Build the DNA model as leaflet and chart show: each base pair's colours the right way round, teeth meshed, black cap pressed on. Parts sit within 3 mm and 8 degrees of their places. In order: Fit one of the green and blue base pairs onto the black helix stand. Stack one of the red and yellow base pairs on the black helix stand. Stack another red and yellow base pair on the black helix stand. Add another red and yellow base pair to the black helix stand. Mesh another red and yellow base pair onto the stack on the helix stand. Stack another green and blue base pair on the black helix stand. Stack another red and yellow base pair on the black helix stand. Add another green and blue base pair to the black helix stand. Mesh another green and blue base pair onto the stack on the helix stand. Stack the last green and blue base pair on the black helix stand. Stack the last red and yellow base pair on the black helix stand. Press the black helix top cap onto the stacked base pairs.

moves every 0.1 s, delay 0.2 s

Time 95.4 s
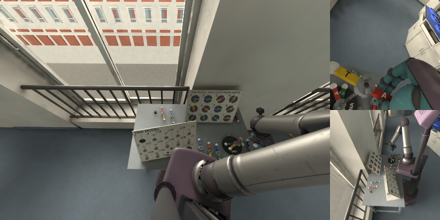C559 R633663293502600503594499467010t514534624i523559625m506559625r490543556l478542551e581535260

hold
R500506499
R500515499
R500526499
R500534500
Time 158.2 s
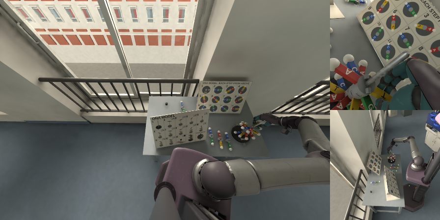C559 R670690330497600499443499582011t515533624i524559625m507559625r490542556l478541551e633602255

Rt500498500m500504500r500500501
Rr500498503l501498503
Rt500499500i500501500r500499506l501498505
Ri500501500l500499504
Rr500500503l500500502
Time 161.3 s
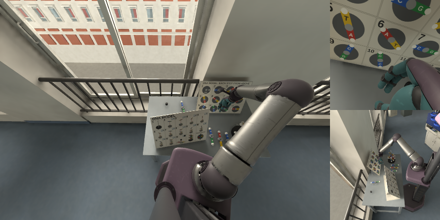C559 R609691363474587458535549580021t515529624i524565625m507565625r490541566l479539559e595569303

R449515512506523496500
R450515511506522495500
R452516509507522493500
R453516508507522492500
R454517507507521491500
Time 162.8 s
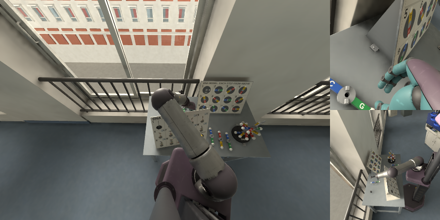C559 R551716379493600507598506520021t515529624i524565625m507565625r490541566l479539559e494601314

hold
R498501500
hold
hold
hold
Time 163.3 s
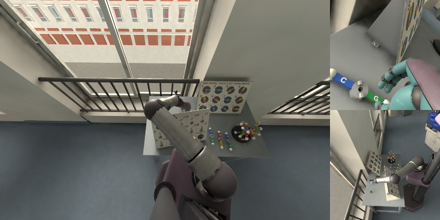C559 R546719381499600508599500513021t515529624i524565625m507565625r490541566l479539559e490608312

hold
R501499498
R502499498
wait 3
R501510499
R501521499501499500500
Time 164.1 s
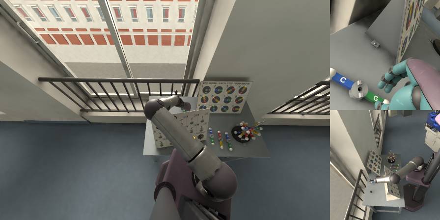C559 R547719381499600508599500513021t515529624i524565625m507565625r490541566l479539559e490608312

R501525499
R501520500
R501511499
hold
hold
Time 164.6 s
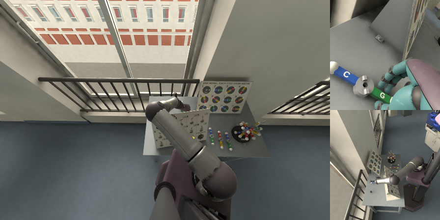C559 R547727381499600509599500513021t515529624i524565625m507565625r490541566l479539559e491614313

Rt500504500i500495500m500495500
hold
Ri500495500m500495500
Rt500504500i500495500m500495500
Rt500499500i500495500m500495500
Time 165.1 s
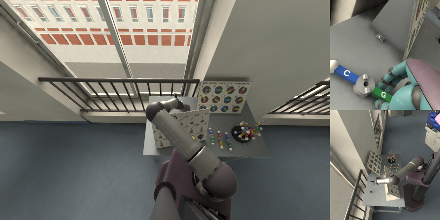C559 R547727381499600509599500514013t515532624i524560625m507560625r490541566l479539559e491615313

Rt501500500i500499500m500499500
Rt501505499i499499499m499499499r500500499
Rt501512497i499498499m499498498r500500497l500500497
Rt501513496i499496498m499496497
Ri499494498m500494498r500500497l501500497
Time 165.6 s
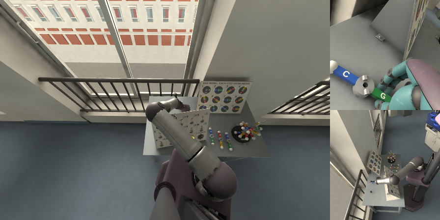C559 R547727381499600509599500514011t515533624i523559626m506559626r490541565l479539559e491615313

Rt501510497m500494498r500500497l501501498
Rl501501498
Rr500500497l500500498
Rr500500497l500500498
hold
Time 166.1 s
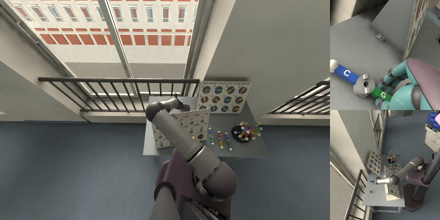C559 R547727381499600509599500514010t515534624i523558625m506558625r490541561l479540555e491615313

R500494499r500501497l500501498
R500484499
R503469498500501500500
R508455495t500510497r499501498l500501499
R515444492500502500500
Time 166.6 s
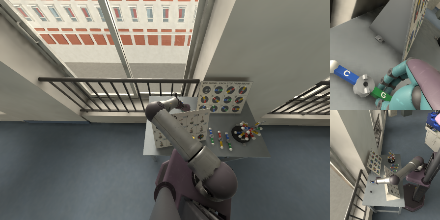C559 R547723381499600509599500513010t515534624i523558625m506558625r491541558l479541552e491611312

R520439489500502500500
R525437488499503500500
R528437486499504500500
R531438485499504500500
R534440484500504500500
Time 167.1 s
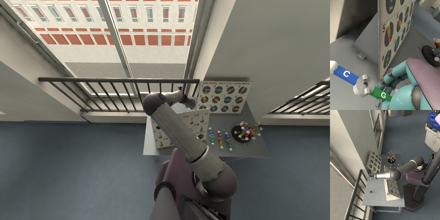C559 R555698377499600508600500510010t515534624i523558625m506558625r490542556l478542551e493590309

R539443484500505500500
R544448484500505500500
R549454483499506500500
R554461480499506500500e529469499
R557467476500506500500e531473501
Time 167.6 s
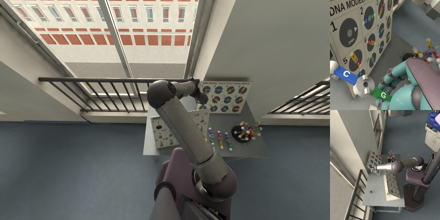C559 R572674371500600508600500503010t515534624i523558625m506558625r490542556l478542551e501571306

R559473472500506500500e531476501
R559477468500506500500e530480501
R558480465500507499500e530482501
R558481463500507499500e531483501
R557483462500507500500e532483501
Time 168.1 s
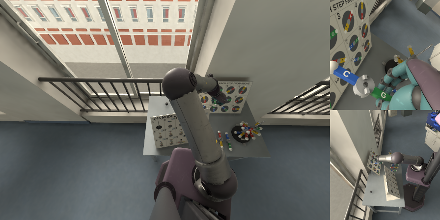C559 R596663359500600507600500494010t515534624i523558625m506558625r490542556l478542551e514560306

R557483461500506500500
R557484461500506500500
R556484460499506500500
R556484460499507500500
R556484459500507500500
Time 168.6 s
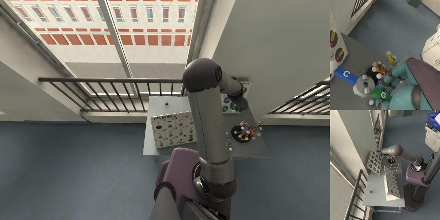C559 R621656343501600507599500484010t515534624i523558625m506558625r490542556l478542551e529554306

R556484460500506499500
R556485459500506499500
R556485460500506500500
R553486461500506500500
R548487465500506500500
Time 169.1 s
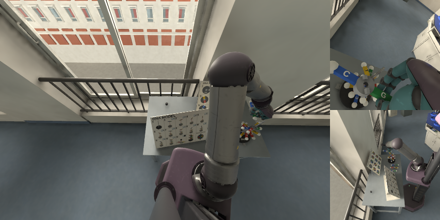C559 R644650327501600506597500475010t515534624i523558625m506558625r490542556l478542551e546549304

R538489471
R529491479500503499500
R519494486500502499500
hold
R503499496500501500500
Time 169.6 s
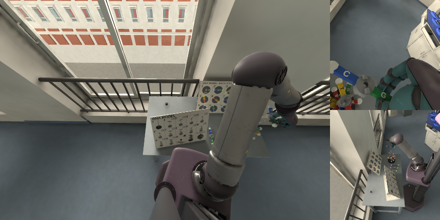C559 R660645315502600506595500469010t515534624i523558625m506558625r490542556l478542551e558548302

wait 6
R499500499
hold
hold
R499499499
hold
hold
R499510501499501501500
R498521503497502502500
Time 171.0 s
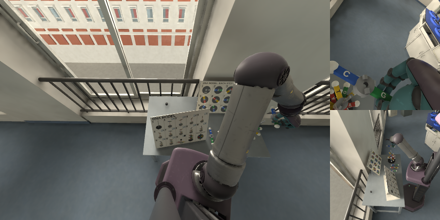C559 R661645315502600506595500468010t515534624i523558625m506558625r490542556l478542551e558548302

R498529503
R498529502
R499524499
R499518498
R500514499
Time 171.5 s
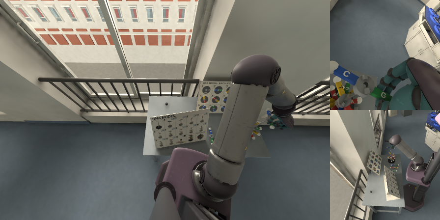C559 R660655316500600503594501466010t515534624i523558625m506558625r490542556l478542551e560554308

R500512500t499510497m500494497r500501499
R500512500
R500511499
R500508499
hold
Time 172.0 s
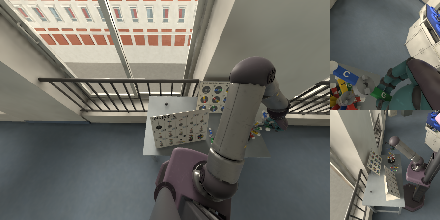C559 R660661316500600503594501467009t514534624i523558625m507558625r490543556l478542551e562557311

hold
hold
hold
R500507499
R499515499
R499527499
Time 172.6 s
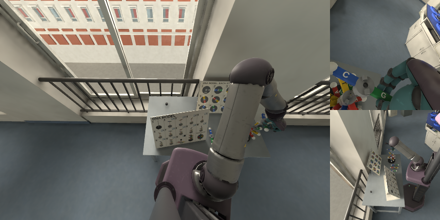C559 R660663316500600503594501467009t514534624i523558625m507558625r490543556l478542551e563558311

R499534499500501500500
R499538499
R500537499500501500500
R500532498
R499526499
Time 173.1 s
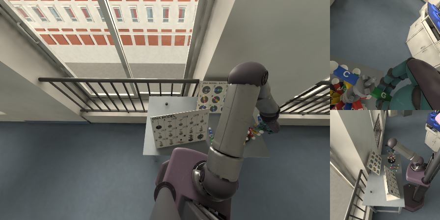C559 R660675316500600503594501466009t514534624i523558625m507558625r490543556l478542551e566567317

R499518499
R499511499
hold
Rt501510497
R500500499
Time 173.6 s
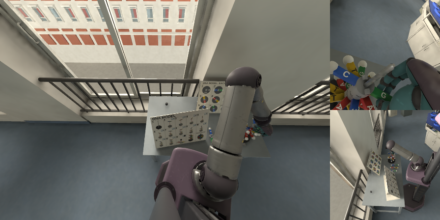C559 R660685316500600503594501465009t514534624i523558625m507558625r490543556l478542551e569572320

hold
hold
Rt500505499i500498500m499497499
Rt500501500i500501500m500499500
Rt500498500i500502500m500502500
Rt500496500i500504500m501504500
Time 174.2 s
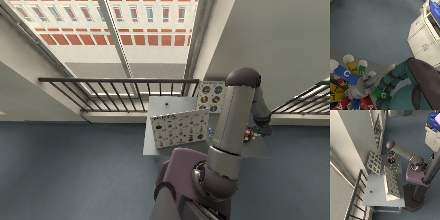C559 R660685316500600503594501465010t514533624i524558626m507558625r490543556l478542551e569572320

Ri500504500m500504500
Ri500504500m500504500r500500501
Rr500499502l500498504
Rt501500500m500502500r500498506l500499503
Ri500501500r500499504l501497504
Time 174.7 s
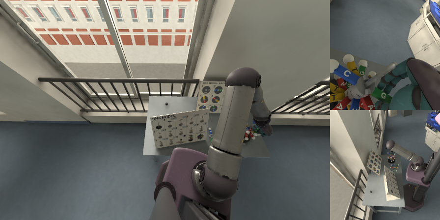C559 R660685316500600503594501465019t514529624i523563625m507563626r490543556l478542551e569572320

Rr500497504l501499504
Rm499500500r500498503l501499504
Rr500499503
R499494498r500500502
R499484497r500500502l500500501
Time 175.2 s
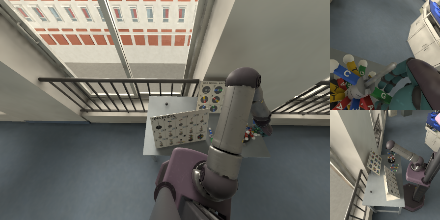C559 R660685316500600503594501465021t515529624i523565625m506565626r490539563l479539558e569572320

R496475494501498502500r500500502l500500501
R491471492502493505500
R487473491504487508500r500501501
R484479491504482509500
R483484493504478509500
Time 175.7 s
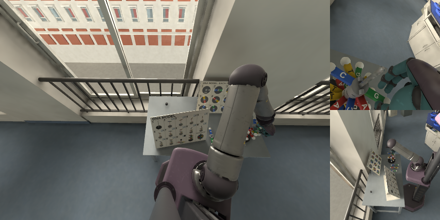C559 R658677314497600504595504470021t515529624i523565625m506565626r490539566l478539559e570561311

R482488496503477509500
R481491498503477508500
R481494499502477508500
R481496499502476507500
R481498500501476506500
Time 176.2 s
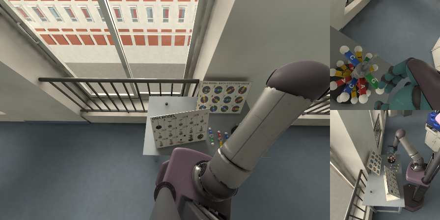C559 R650672313482598506598518501021t515529624i523565625m506565626r490540566l479539559e580546289

R482499501501476505500
R482500502501476505500
R482502502501476504500
R482503502501475503500
R482505502501475503500
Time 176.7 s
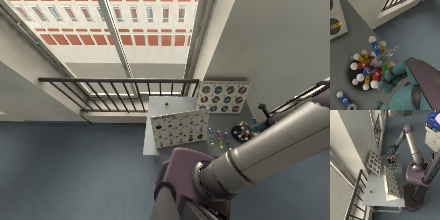C559 R642671313473596498590526535021t515529624i523565625m506565626r490540566l479539559e589543272

R482507503501476502500
R483508503502476502500
R484510504502476501500
R485511504502476501500
R485513505502475501500
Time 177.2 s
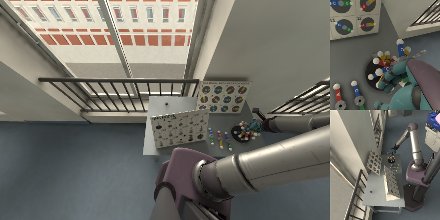C559 R634674314472595489570528565021t515529624i523565625m506565626r490540566l479539559e598545261

R485513505502475501500
R486514505502476501500
R486514505502476501500
R486515505502476501500
R486515505502476501500
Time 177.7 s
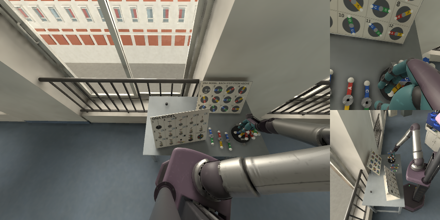C559 R628680316476595482542527587021t515529624i523565625m506565626r490540566l479539559e608553254

R486515505503476501500
R486515505503476501500
R486516505503475502500
R486516505503475502500
R486516506503476502500e520532494
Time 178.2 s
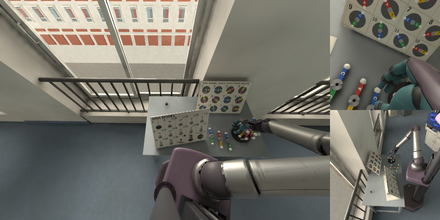C559 R623687319482596477507524597021t515529624i523565625m506565626r490540566l479539559e618564250

R486516506503476502500e519532495
R487516505502476502500
R487516505502476502500
R486516505503476502500
R486516505503476503500
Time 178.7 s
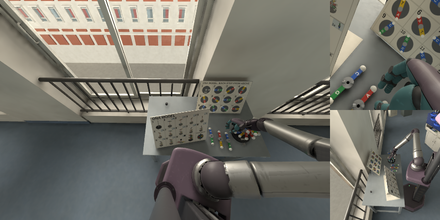C559 R618694321488596475471520594021t515529624i523565625m506565626r490540566l479539559e626577249

R486516505503476503500
R486516505502476503500
R486517505502476503500
R486517505502476504500
R486517505502476504500
